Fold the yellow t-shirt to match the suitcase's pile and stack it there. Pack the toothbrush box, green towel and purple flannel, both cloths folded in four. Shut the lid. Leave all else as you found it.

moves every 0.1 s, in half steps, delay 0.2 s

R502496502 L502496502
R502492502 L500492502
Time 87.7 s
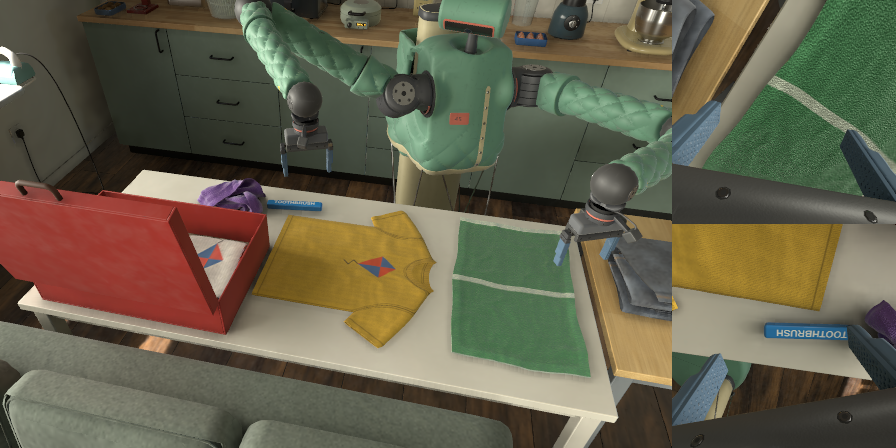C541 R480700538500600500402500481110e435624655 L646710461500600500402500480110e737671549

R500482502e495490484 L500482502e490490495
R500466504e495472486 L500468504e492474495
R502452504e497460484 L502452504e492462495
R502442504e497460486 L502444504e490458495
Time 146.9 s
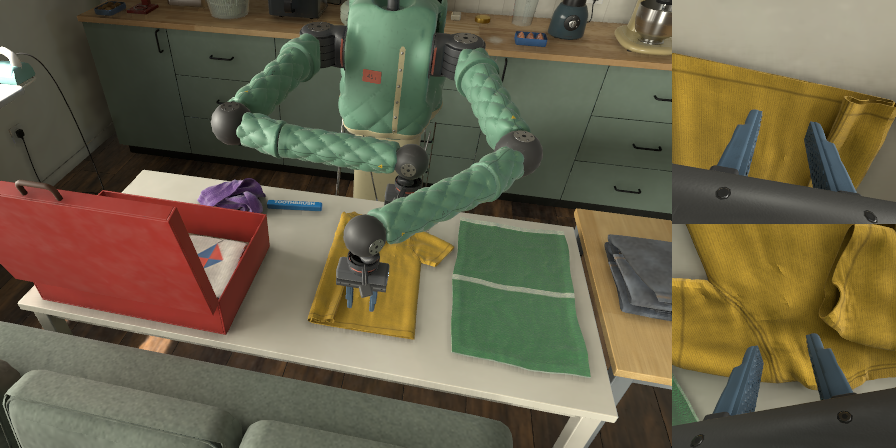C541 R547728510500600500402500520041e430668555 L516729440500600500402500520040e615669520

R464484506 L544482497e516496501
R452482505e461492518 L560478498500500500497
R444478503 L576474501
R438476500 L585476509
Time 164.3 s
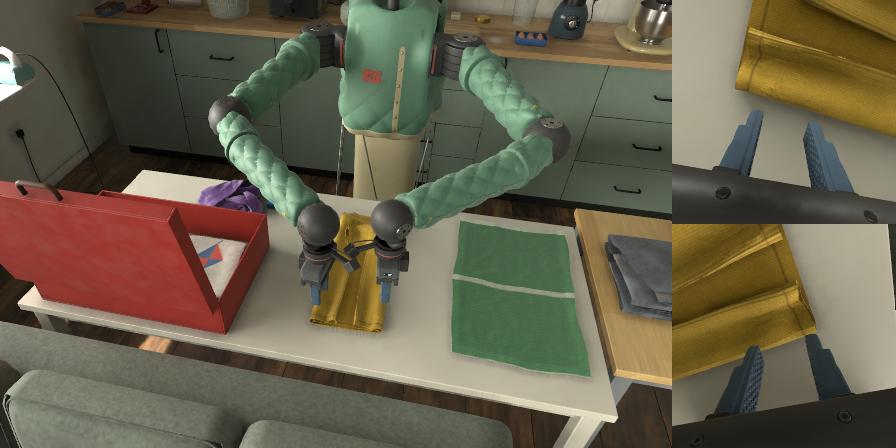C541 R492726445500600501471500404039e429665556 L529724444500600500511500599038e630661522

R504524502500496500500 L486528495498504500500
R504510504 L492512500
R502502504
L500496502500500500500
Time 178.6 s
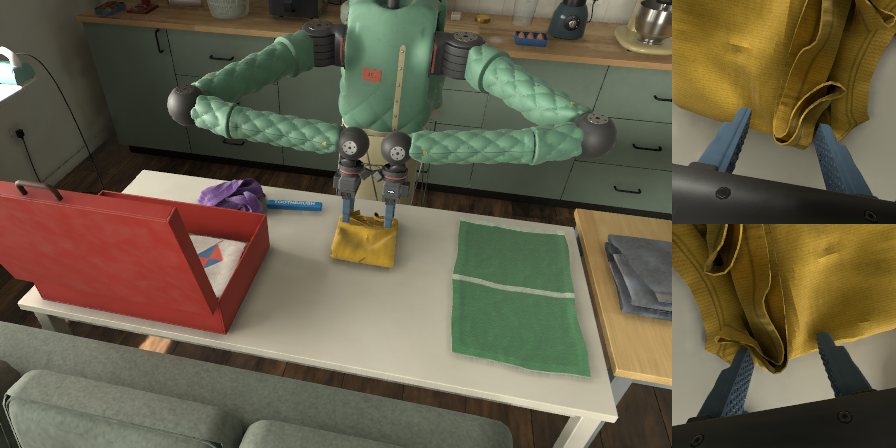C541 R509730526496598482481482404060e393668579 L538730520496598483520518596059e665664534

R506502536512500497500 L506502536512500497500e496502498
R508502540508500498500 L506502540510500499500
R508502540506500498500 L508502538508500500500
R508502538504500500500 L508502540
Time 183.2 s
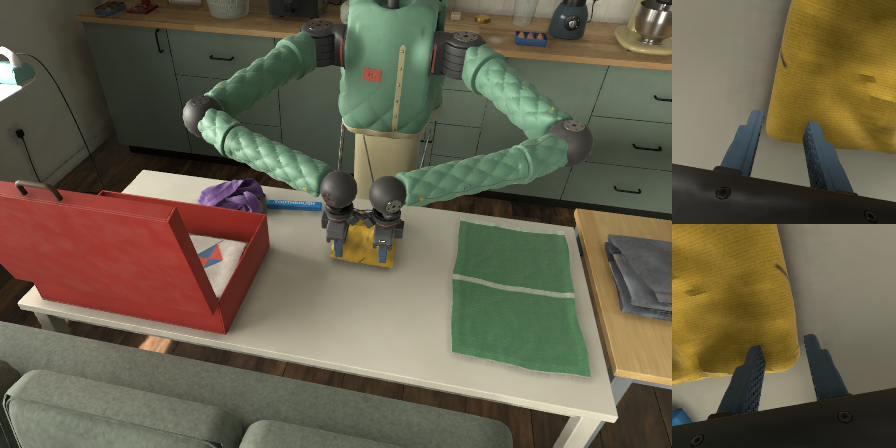C541 R504732493503599514481514403037e406671569 L532731488503599513520486597037e648665527

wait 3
R500504504 L500506502
R500520506 L500520504
R500530506 L500530506
R500528506 L500528506
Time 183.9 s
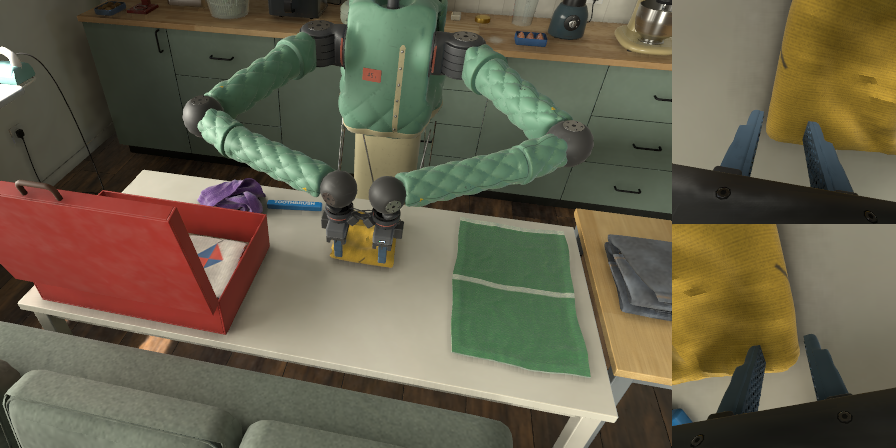C541 R504732494503599513481514403037e406671569 L532732488503599513520486597037e648666527

R500520504 L500520506
R500512504 L500510504
R500504504 L498504504
R500502504 L498504504
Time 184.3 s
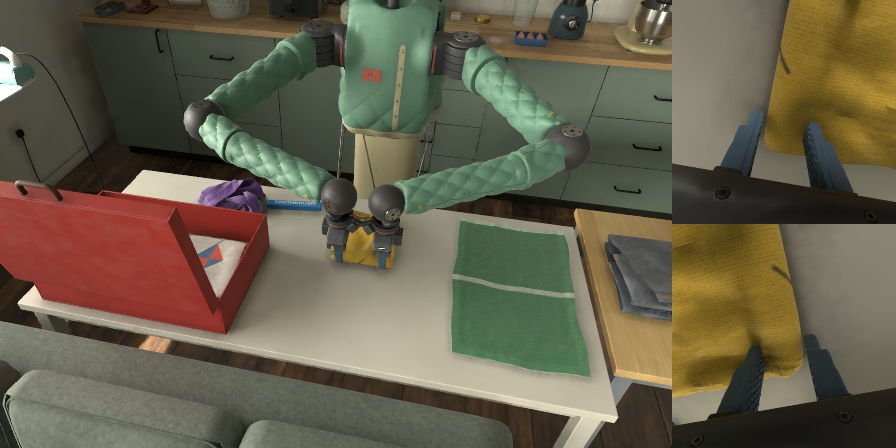C541 R504738494503599514481514403037e407674569 L532738488503599513520486597037e648669527

R500504504 L500504504
L500504502
R500500502
R498500502 L500500502
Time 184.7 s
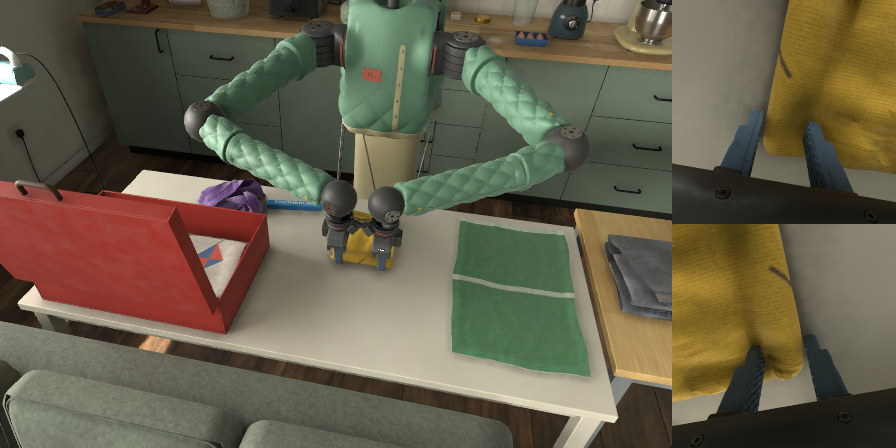C541 R504740495503599514481514403037e407675570 L532740489503599513520486597037e648670527

R498502502 L500500502
R500502502 L500502502
hold
R500502502
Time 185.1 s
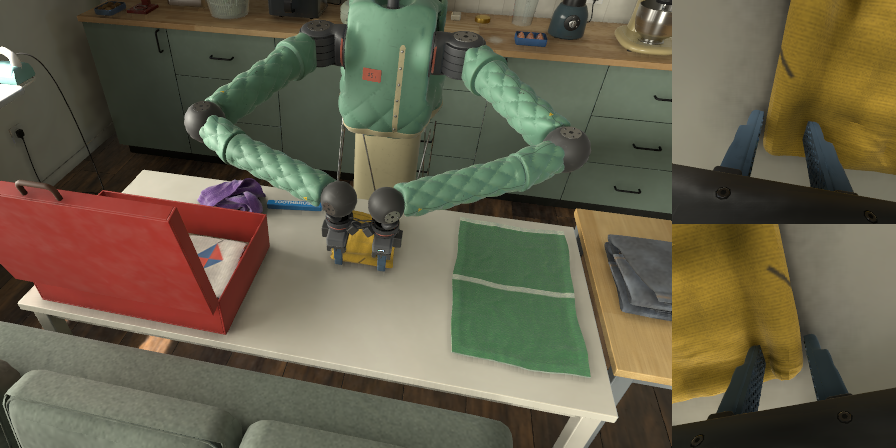C541 R504740495503599514481514403037e406675570 L532740489503599513519486597037e648670527

hold
L500502502
R500502504500500500496 L500502504500500500495
R500502506 L500502506
R500502508500500500492 L502502508500500500491
R500502508 L502500508
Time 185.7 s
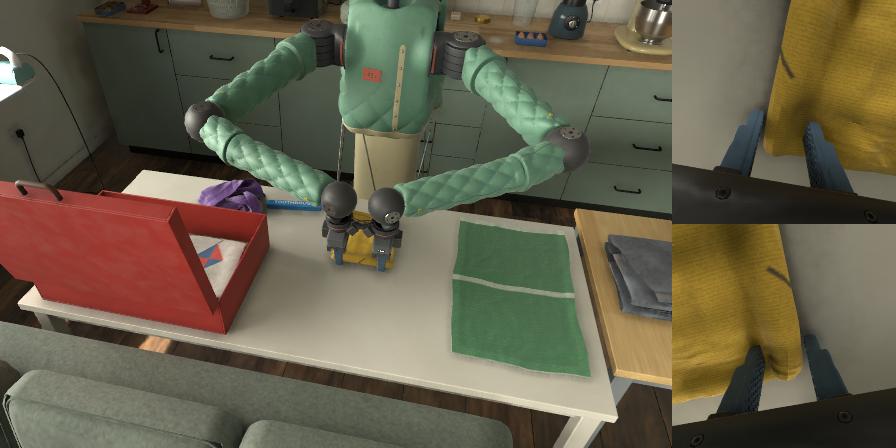C541 R504740495503599514481514403037e407676569 L532740489503599514519486597037e648670527

R500502506498500500493 L500502506498500500493
R500502506 L500502506
R500502506500500500495 L502502506500500500496
R500502508 L500502508
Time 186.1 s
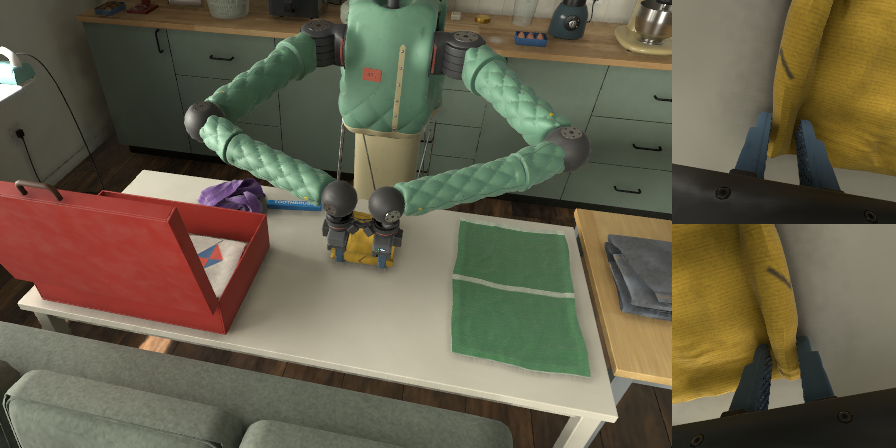C541 R504740496503599514481514403023e406676570 L533740490503599514519486597023e648670527

R501502510500500500490 L503502510500500500490
R501500516498500500490 L503500516498500498490
R501502516498500500494 L503500516498500498493
R501502510500500500494 L503500510500500500493
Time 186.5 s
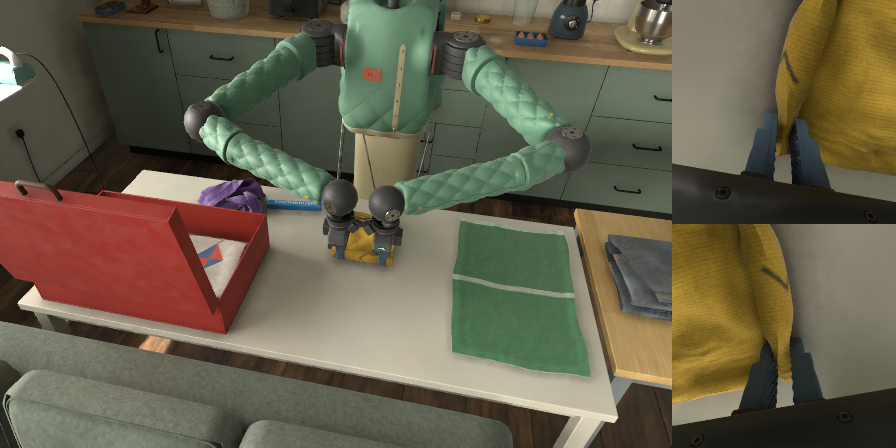C541 R504740497503599514481514403013e406676570 L533740491503599514519486597013e649670527

R500502504500500500495
R500502504500500500495
R500502504 L500502504
hold
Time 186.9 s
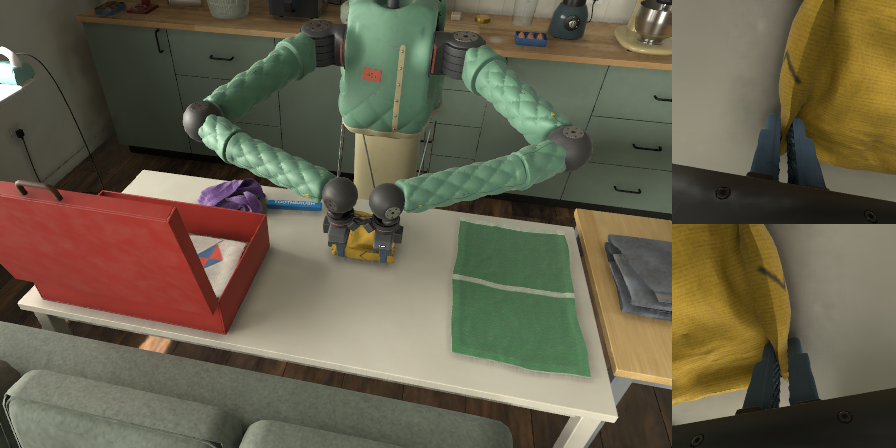C541 R505740498503599513481514403009e405676571 L533740492503599514519486597008e650670528

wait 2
R500492504 L502490504498500500500
R500478506498500502500 L502478506496500500500
R500462508494500502500 L502460508494500500500
R500446508492502502500 L503446510492502502500
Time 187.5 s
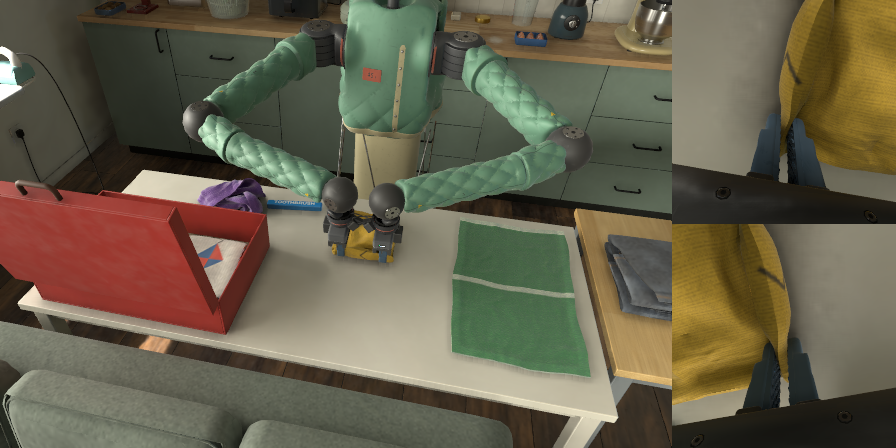C541 R505739499503599514481514403008e405676571 L533739493503599513519486597008e650670528

R501434512492502502500 L501432512492502502500
R501428516492500502500 L501426516492500502500e504466500
R499424518492500502500e494464500 L501422518492500500500e504466502
R499424520492500500500e494464502 L499424520492500500500e502472498
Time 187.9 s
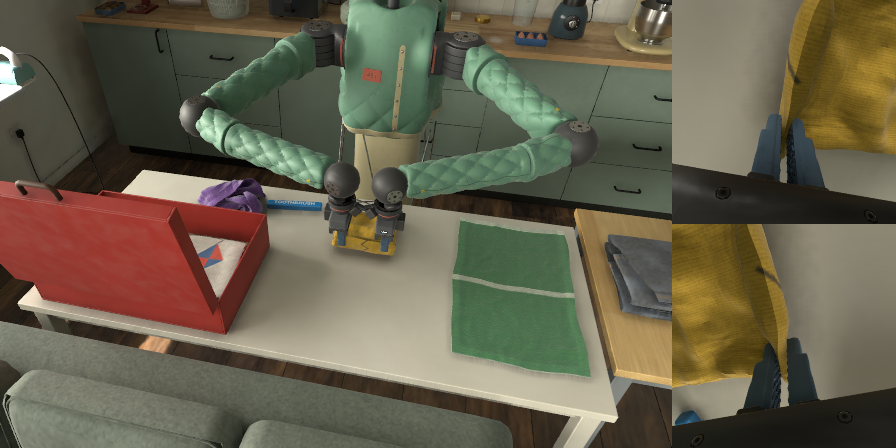C541 R505729500502600509480509403008e403671571 L533729494502600508520491598007e653666529

R499422518492500500500e494466502 L497424520492500500500e498470498
R497424518494500502500e496470502 L495424518494500500500e496484498
R493422512494500502500e496470500 L493424514494500500500e490472497
R490422507494500500500e498468500 L490424507494500502500e486460497
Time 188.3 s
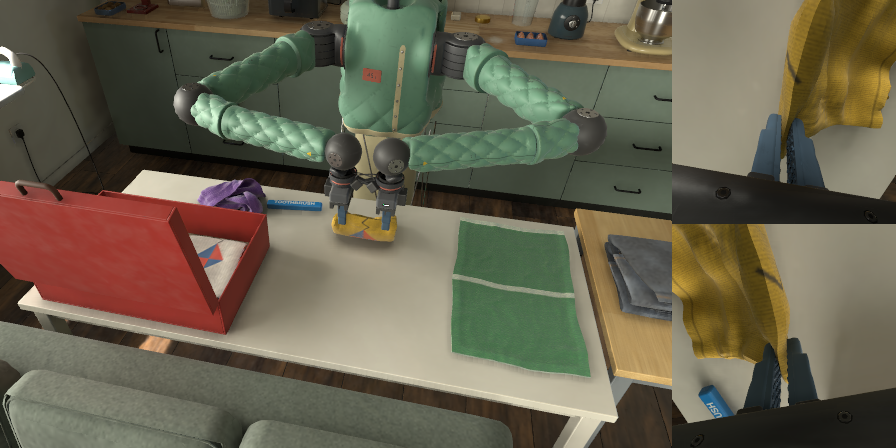C541 R505714504501600503480503402008e400662573 L533714498501600502520498598007e655657529

R486422503494500500500e496468504 L488422503494500502500
R484422499e496468504 L484420501496500500500
R482424497496500502500 L482422497496500500500
R480422493494500502500 L478422495494500500500
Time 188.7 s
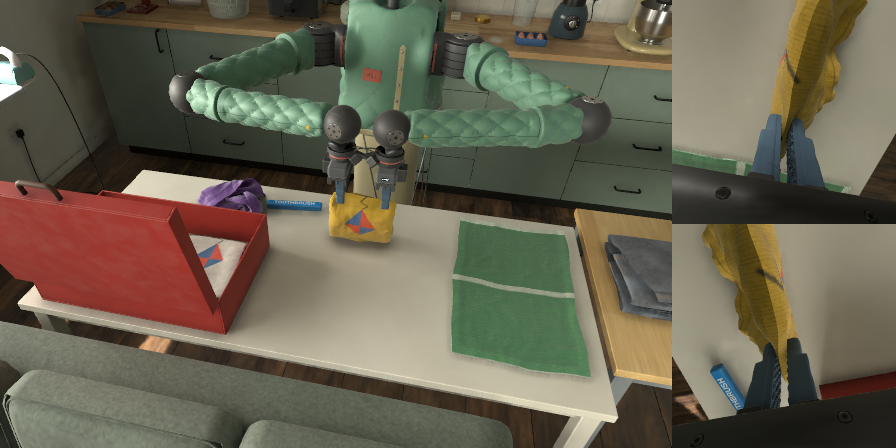C541 R503698505500600499480499402008e398654575 L532698499499600498520502598007e655649529

R476428495494500500500 L478430495494500500500
R471426492494500500500 L472426494
R467430492494500502500e495472508 L467430490496500500500
R461434488494500502500e493472510 L461432488494500500500
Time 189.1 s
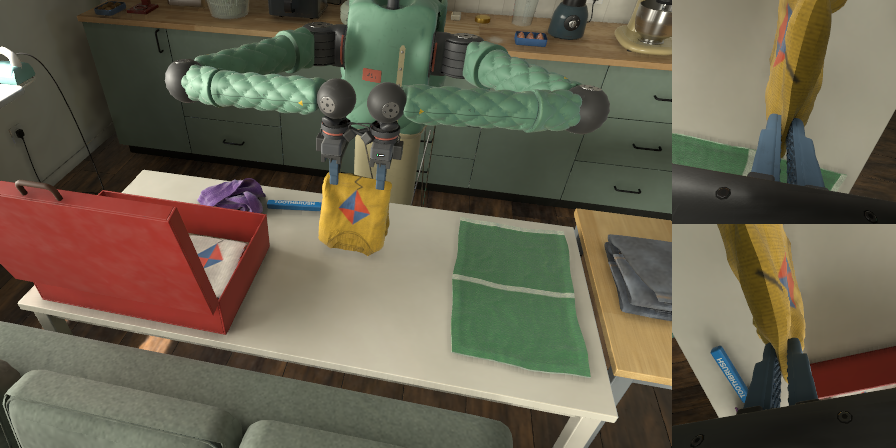C541 R499682503499600495480495402008e397647577 L527682498499600495520505598007e650642528

R453438485492500502500e485478517 L453440487492500502500
R447448483492500502500e485486517 L445446483490500503500
R441454482490500503500e483488519 L441454480490500503500
R439460478490500503500 L439460480490500503500
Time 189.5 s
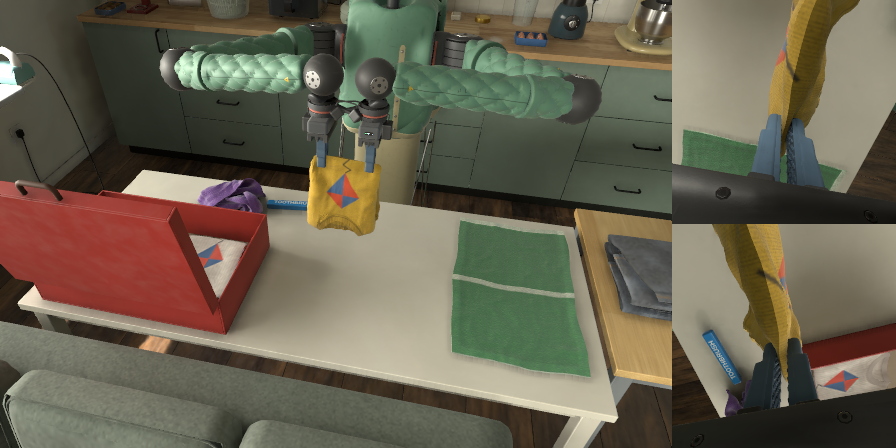C541 R491669501498600491480491402008e394640580 L519669495498600491520509598007e642634527

R434464476492500500500 L435464478492500502500e427482488
R434468476492500500500 L434468476492500500500e425482491
R434472476492500502500 L434474476492500500500e423488491
R434474476492500502500 L434476476492500502500e425492493
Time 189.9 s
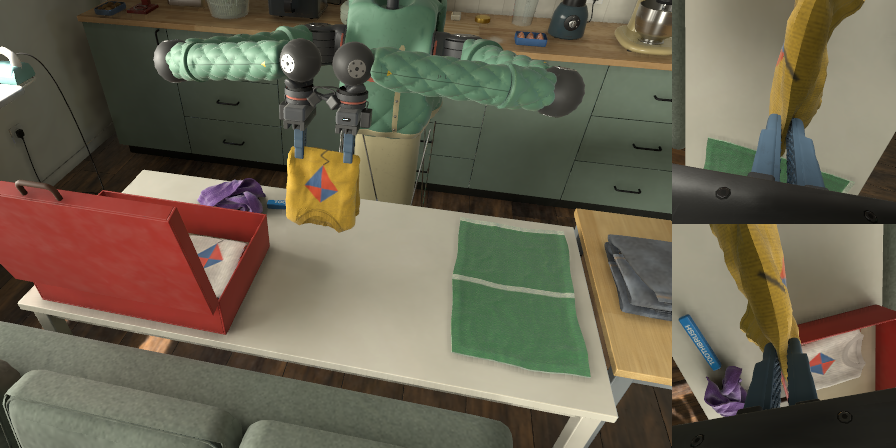C541 R477661496497599485480485403008e389637586 L506660490497599485520515597007e629629525

R434478474492500502500 L434480474492500502500
R432484474492502502500 L432484474490500503500
R430488474492502502500 L430490474490500503500
R430494476490500503500 L430492476492500502500
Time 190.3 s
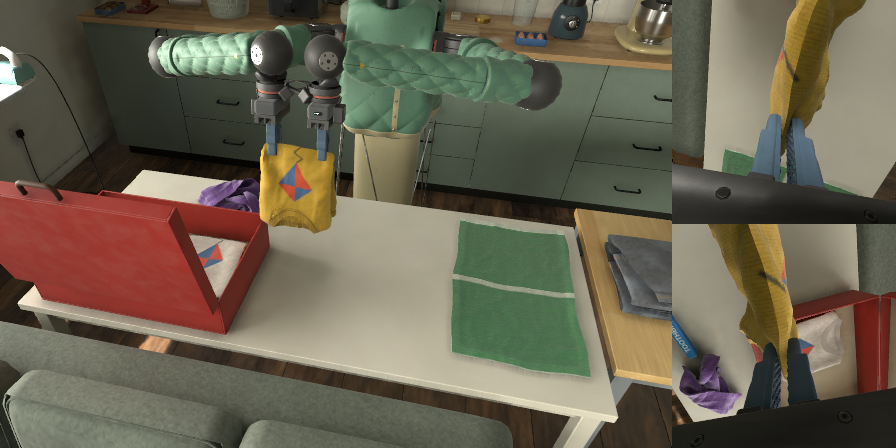C541 R463656490496598480481480404008e384636591 L491656484496598480519520596007e614625524

R430496476490500503500 L430496476492500502500e420502501
R431496478492500502500 L431498478492500502500
R431496478492500502500e489508513 L433498480492500502500
R429498478492500502500 L431498480492500502500
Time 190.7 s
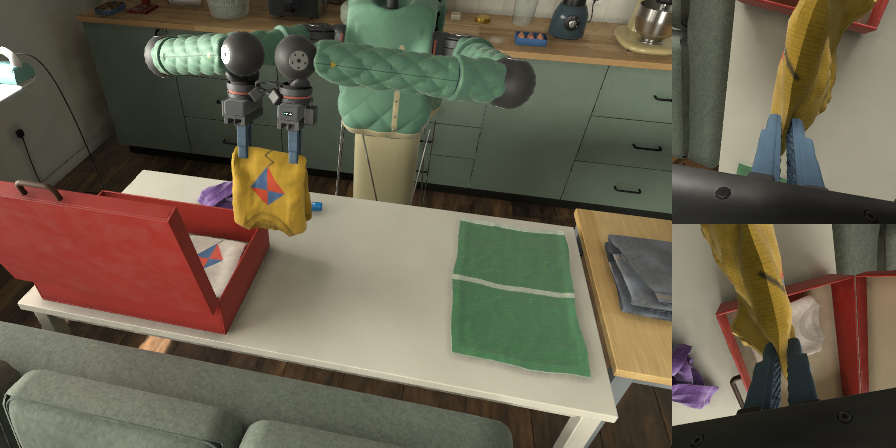C541 R447655484495597475480474405008e379638596 L475655479495597475519526595007e599623524

R431498480492500502500 L431498480490500503500
R433500480492500502500 L431500480492500502500
R431500478492500502500 L431502478492500502500e409510516
R433502478492500502500 L431502478492500502500e407508520
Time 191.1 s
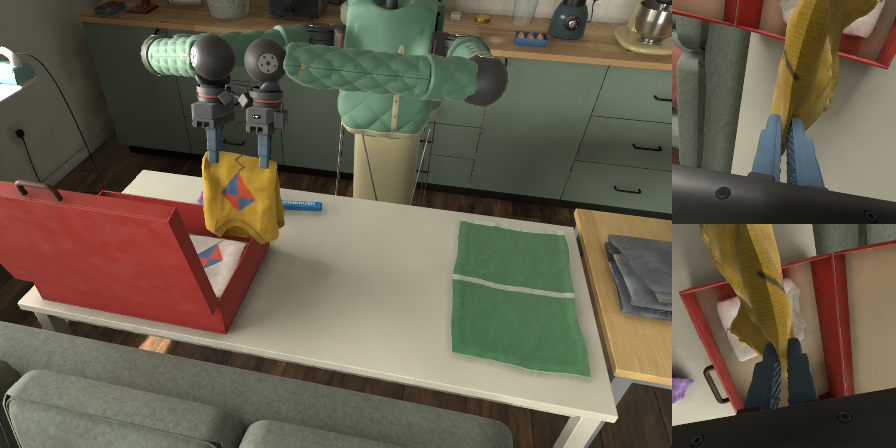C541 R432655479494595470481470407008e376639601 L460655474494595470519531593007e584623525

R432502476492500502500 L432502476490500501500
R432504474490500503500 L434504474490500503500
R436506468490500503500e500512498 L436506470490502503500
R440512466490500503500 L440512466490500503500
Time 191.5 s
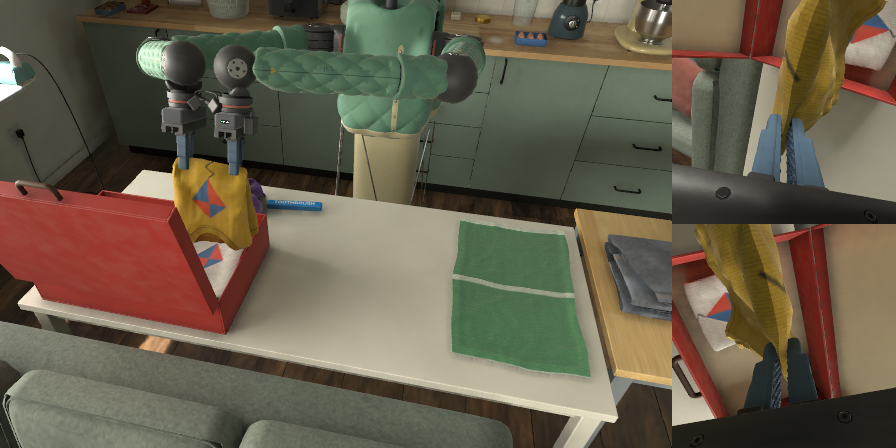C541 R416656474492594466481465408008e373641604 L445656468494593465518536592007e568623529

R450526465490500503500 L450528465490500503500
R460542466490500503500 L460544466490500503500
R474548472 L474548472492500502500
R481544477494502500500 L483544477494500502500
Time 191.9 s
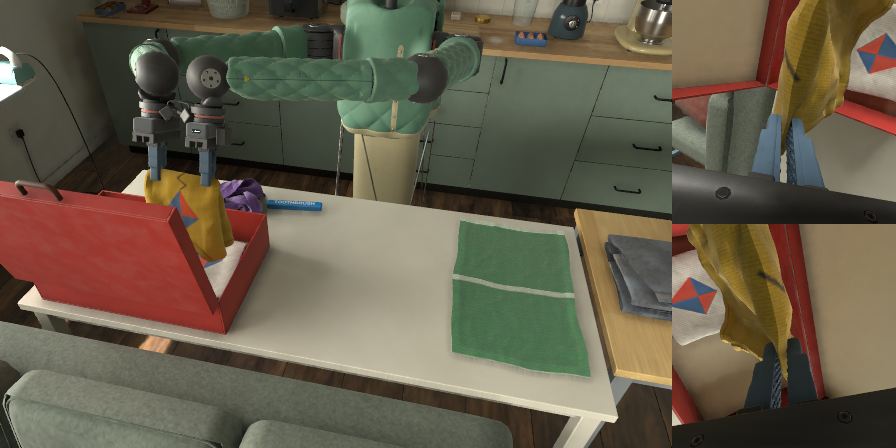C541 R403660467491591460482459411008e372643606 L431660461492591460518541589007e552627533

R491532487 L491534485e457530517
R496520492496500500500 L496522492496500500500e463524516
R498508498 L502508498
hold
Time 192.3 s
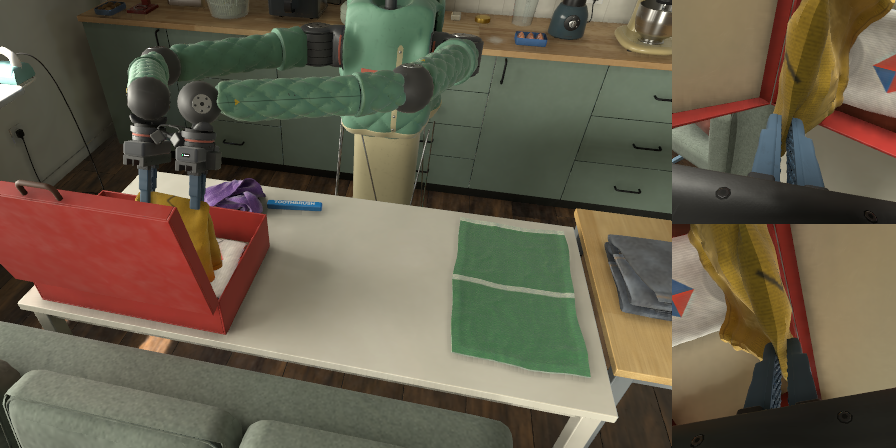C541 R398671461491590457482456412008e372648605 L426671456491590456518544588007e546632535

hold
hold
hold
L502496502
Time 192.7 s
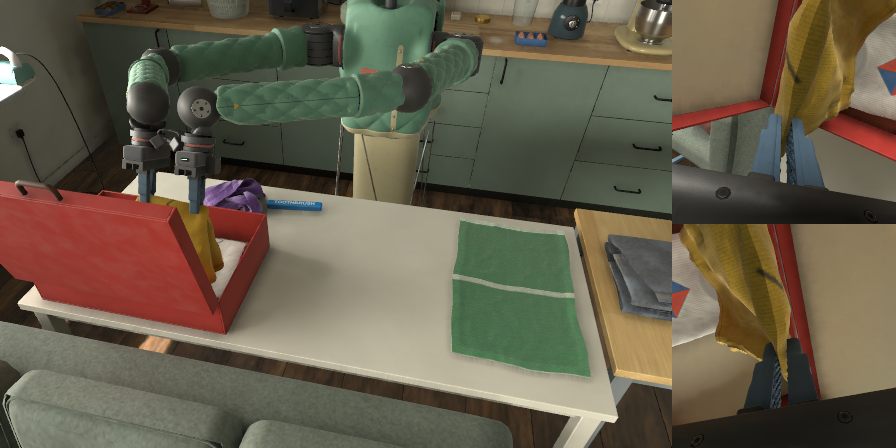C541 R397672461491589456482455413008e371649605 L426672455492589455518546587007e546633535

R504494502
R506494502
hold
hold
